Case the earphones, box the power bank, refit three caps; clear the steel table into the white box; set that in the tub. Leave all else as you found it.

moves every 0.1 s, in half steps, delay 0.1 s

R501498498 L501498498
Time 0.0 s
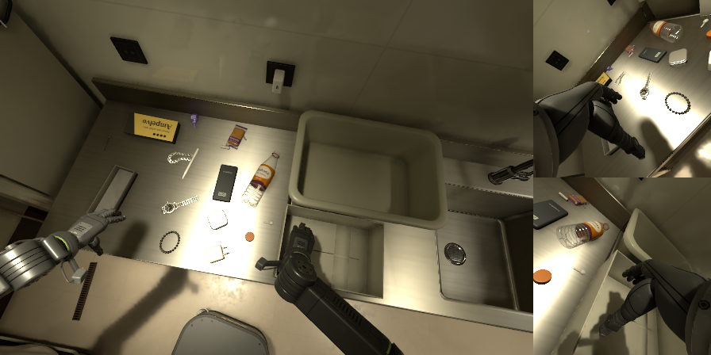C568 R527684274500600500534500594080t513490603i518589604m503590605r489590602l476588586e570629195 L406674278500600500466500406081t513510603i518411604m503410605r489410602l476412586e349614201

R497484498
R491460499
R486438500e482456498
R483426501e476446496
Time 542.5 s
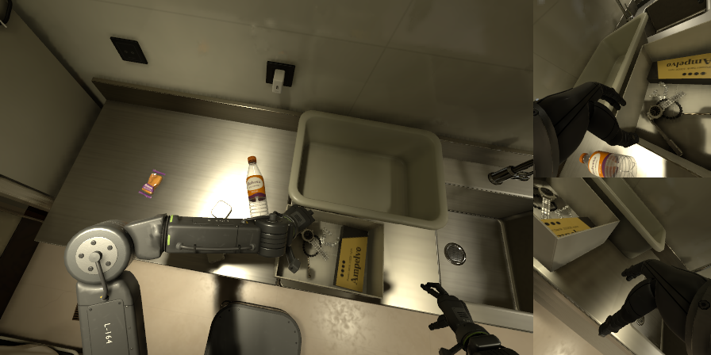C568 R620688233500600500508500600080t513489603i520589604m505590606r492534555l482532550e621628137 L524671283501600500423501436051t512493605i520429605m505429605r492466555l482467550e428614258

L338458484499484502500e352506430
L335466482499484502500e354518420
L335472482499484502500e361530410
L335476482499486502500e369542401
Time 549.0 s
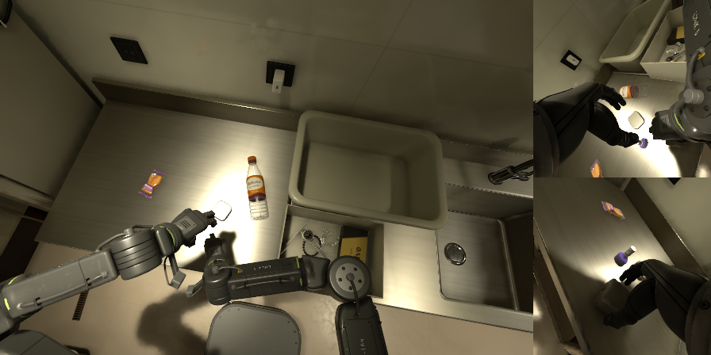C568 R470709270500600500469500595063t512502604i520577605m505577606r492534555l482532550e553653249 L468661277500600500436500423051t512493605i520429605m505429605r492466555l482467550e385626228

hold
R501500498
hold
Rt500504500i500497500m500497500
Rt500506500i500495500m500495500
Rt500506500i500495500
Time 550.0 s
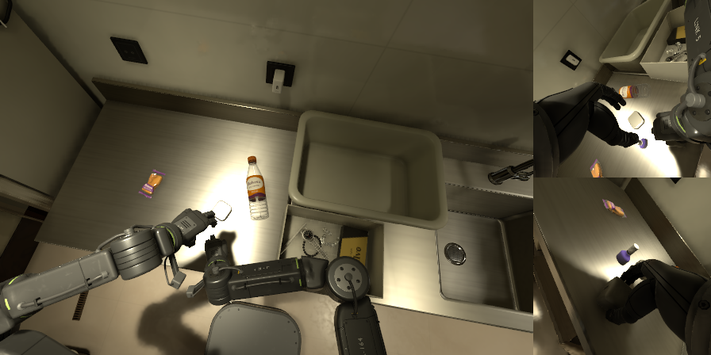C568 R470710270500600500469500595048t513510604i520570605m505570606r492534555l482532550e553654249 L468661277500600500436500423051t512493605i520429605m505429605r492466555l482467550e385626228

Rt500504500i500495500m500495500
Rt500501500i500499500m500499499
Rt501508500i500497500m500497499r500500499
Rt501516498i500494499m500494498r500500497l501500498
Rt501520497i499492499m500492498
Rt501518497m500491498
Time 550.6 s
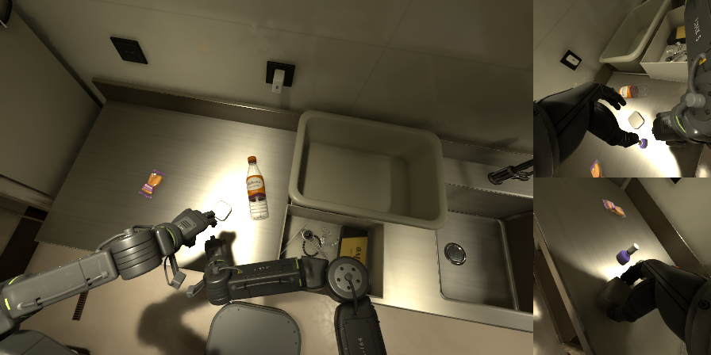C568 R470710270500600500469500595041t513512605i520567605m505567605r492534554l482532549e553654249 L468661277500600500436500423051t512493605i520429605m505429605r492466555l482467550e385626228

Rt501519497i499490499m500490498r500500498l501500498
Rr500500498
Rr500500498l500500498
Rr500500498l500500498
hold
Rt502519496r500500498l500501498
R502494497499498502500 Lt500502500i500497500m500498500
R505468496499496502500
R515438496502492501500
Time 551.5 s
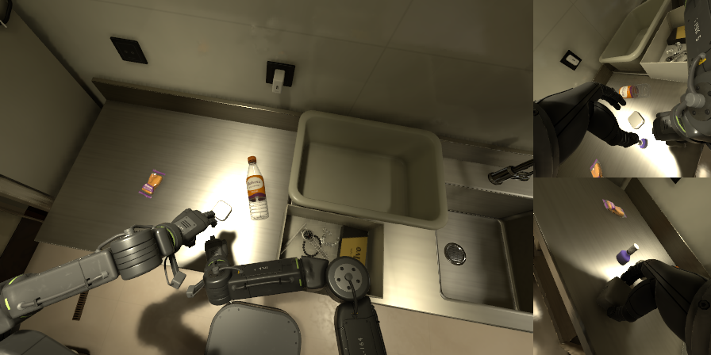C568 R470710270500600500469500595041t513513605i520566605m505566605r492533549l482533544e553654249 L468661277500600500436500423052t512493605i520429605m505428605r492466555l482467550e385626228

R545410494502480501500r500501499l500501499e558424503
R579394490500468500500e594380493
R611392485500458500500e634374476
R633398480500454500500e660400455 L500500500500498500500
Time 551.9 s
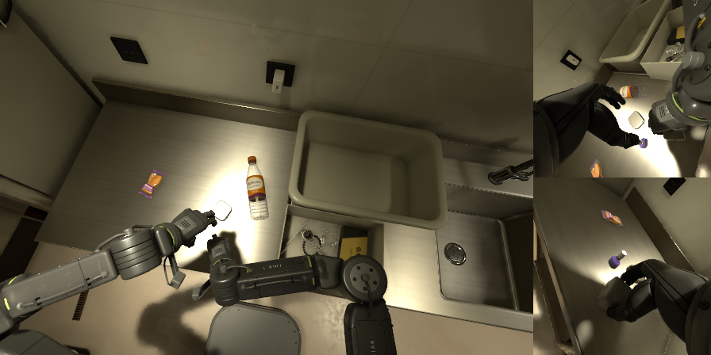C568 R478696269500600500458500591041t513513605i520566606m505566605r492534548l482534543e567639248 L468661277500600500436500423055t512494605i520426605m505427605r492466555l482467550e385626228

R646408479500452500500t501519496r500501499l500501499e675444436 L485510512500484500500
R656422479498452499500 L465524527500466500500
R661438477498452499500 L444538545499446502500
R666458478500452500500 L428550558499430502500
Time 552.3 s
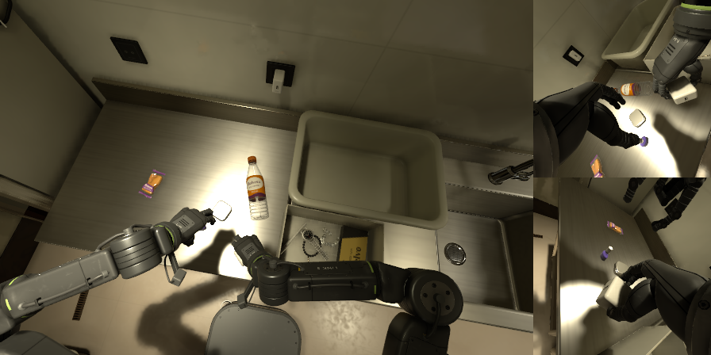C568 R497683267500600500438499579041t513513605i520566606m505566605r492535547l482535543e588632241 L466663279501600500441500419055t512494605i520426605m505427605r492466555l482467550e385627227

R661488477500452500500r499501500 L418556566502420501500
R649524479500454500500 L413560570502416501500
R616572484500456500500 L409560572502416501500
R580612488500460500500e549564444 L409562572502414501500e511500519
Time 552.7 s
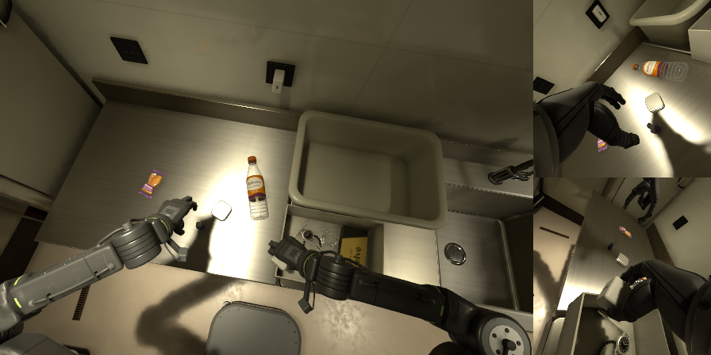C568 R523680263500600500420500560041t513513605i520566606m505566605r491536547l482535542e612635223 L454671289501600499478499402055t512494605i520426605m505427605r492466555l482467550e384631227

R545630494498472499500e522562471 L408562573501414503500e516496527
R522628496498484499500e504556493 L408562573502414504500
R508602496 L409562572501414503500
R503574495 L409560572503414502500
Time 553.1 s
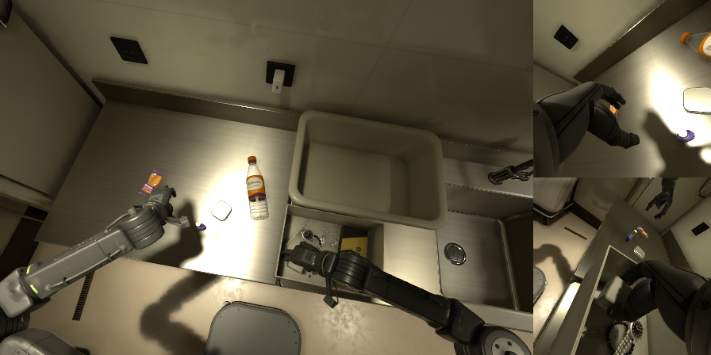C568 R533701263500600500410500544041t513513605i520566606m505566605r491536547l481535542e618647216 L438683302501600499530499405055t512494605i520426605m505427605r492466555l482467550e387632232

R501542496 L409560572503414502500
L409560572502414504500
L412560571501414503500
L415560571501416503500e563508568
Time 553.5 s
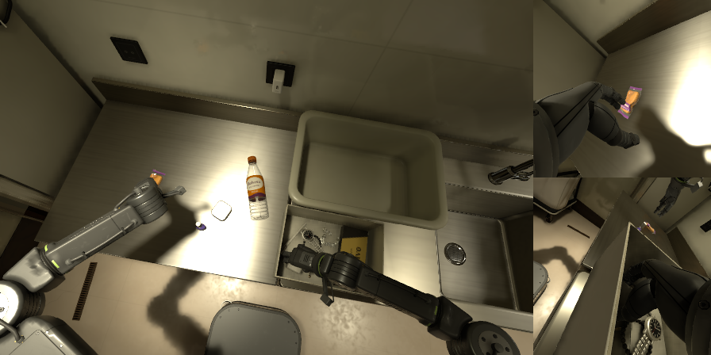C568 R533708262500600500410500544041t513513605i520566606m505566605r491536547l481535542e617649216 L423693314500600499570499429055t512494605i520426605m505427605r492466555l482467550e393633241

L426552561502426501500e562510563
L439540548503442502500
L461524529503462502500
hold
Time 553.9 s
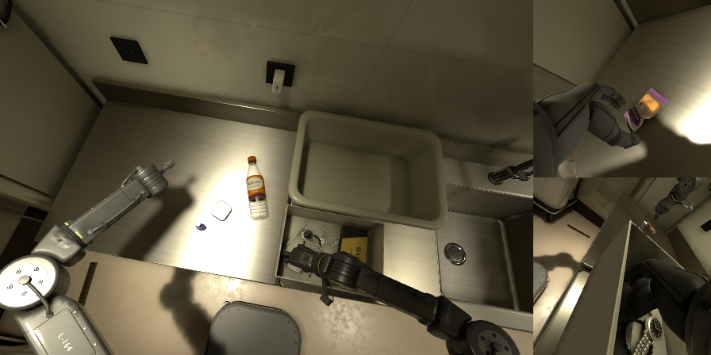C568 R533708262500600500410500544041t513513605i520566606m505566605r491536547l481535542e617649216 L411701324500600499592499461055t512494605i520426605m505427605r492466555l482467550e401635249

hold
hold
hold
hold
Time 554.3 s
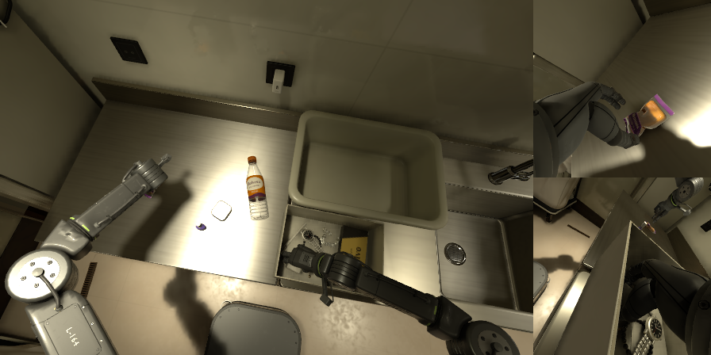C568 R533708262500600500410500544041t513513605i520566606m505566605r491536547l481535542e617649216 L410702325500600500594500466055t512494605i520426605m505427605r492466555l482467550e402635250

hold
hold
L501498498
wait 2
Rt500509498i500495499m500495499 L498512503500502500500
Rt499500500i500499500m500499500 L494528508500506500500
Rt500499500i500501500m500501500 L494540508
R501500498t500499500i500502500m500502500 L496544507
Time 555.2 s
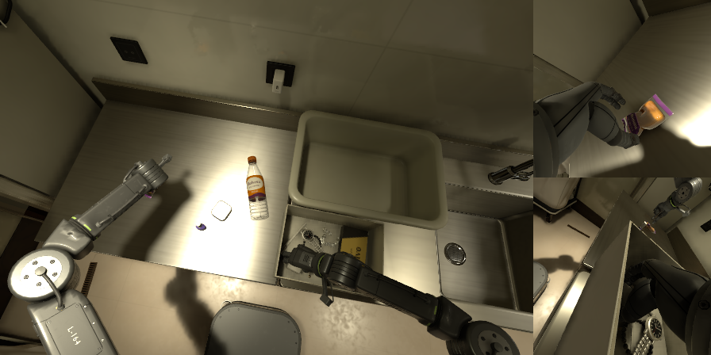C568 R533708262500600500410500544043t513511604i520567605m505567605r491536547l481535542e617649216 L409705326500600500594500465055t512494605i520426605m505427605r492466555l482467550e403637251

Rt501499500i500503500m500503500 L498542503
Rt500498500i500503500m500503500 L500538500500502500500
Rt500493500i500507500m500507500r500500502l500499503 L501526498
Rt500494500i500505500m500505500r500499503 L499514497
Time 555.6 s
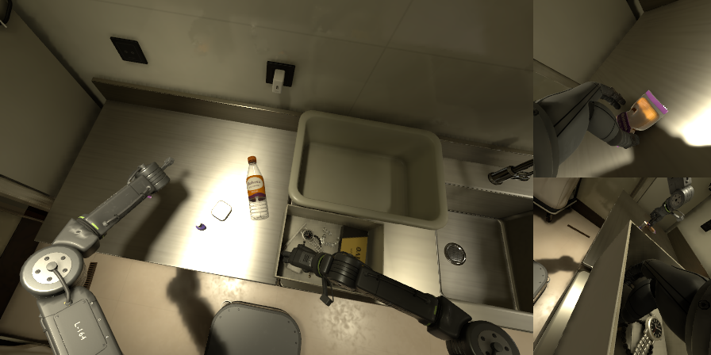C568 R533708262500600500410500544048t513509604i520570605m505570605r491536547l481535542e617649216 L409712327500600499593500463055t512494605i520426605m505427605r492466555l482467550e404640252

Rr500498506l501498505
Rl500499502 L499500497
Rr500500503l501498503
Rr500500502l501499502
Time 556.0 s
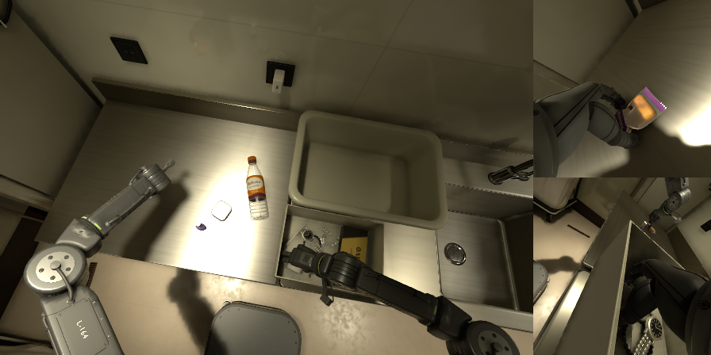C568 R533708262500600500410500544058t513504604i520574605m505574605r491534553l482533547e617649216 L409713327500600499593500463055t512494605i520426605m505427605r492466555l482467550e404640252

R501494498 Lt500498500i500502500m500503500
R501474498r500500502l500500501 Lt500493500i500508500m500508500
R501448498l500500501 Lt500489500i500511500m500512500
R499424497 Lt500489500i500511500m500511500
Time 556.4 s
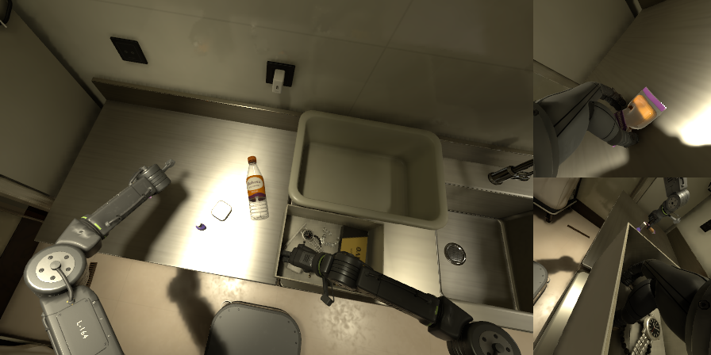C568 R533706262500600500410500544058t513504604i520574605m505574605r491534555l482532549e617649216 L409713327500600499593500463047t512491605i520431606m505432605r492466555l482467550e404640252

R499404497 Lt500497500i500505500m500505500
R501386496e504444493 Lt500497500i500504500m500503500
R506372494500502500500
R529374488500510500500 Lt501493499i500504499m500504499r500500499l500500499
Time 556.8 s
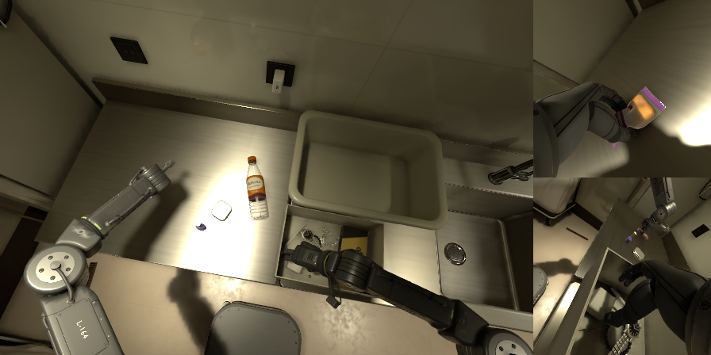C568 R534688262500600500410500544058t513504604i520574605m505574605r491534555l482532550e618640215 L409713327500600499593500463031t512484605i520440606m505440606r492466555l482467550e404640252

R558390478500520500500 Lt501488498i500506499m500507498r500500497l500500498
R590422469500532500500 Lt501487497i500507499m500508498l501500498
R615452461500542500500 Lt501491498l501500498
R630472456500548500500 Lt500495499r500500498l501500498
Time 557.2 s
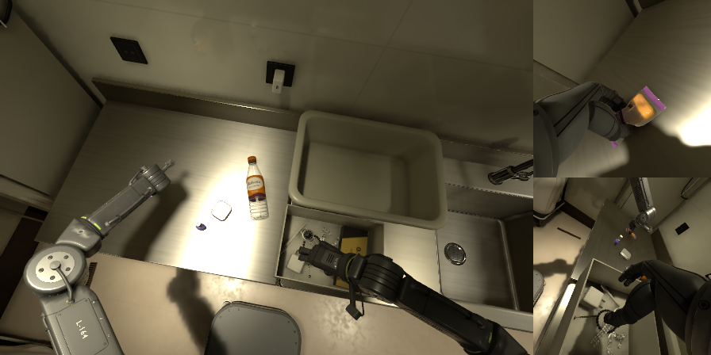C568 R545673259500600500418500557058t513504604i520574605m505574605r491534555l482532550e625636202 L409713327500600499593500463018t513476603i520445605m505445604r492466553l483467548e404640252

R635482455500550500500 Lt500498500m500502500r500500498l500500498
R638486455500550500500 Lt500499500i500502500r500500498l500500498
R638488455500550500500 Lt500499500r499499498
R639492453498550499500 Lr499499500l500499500
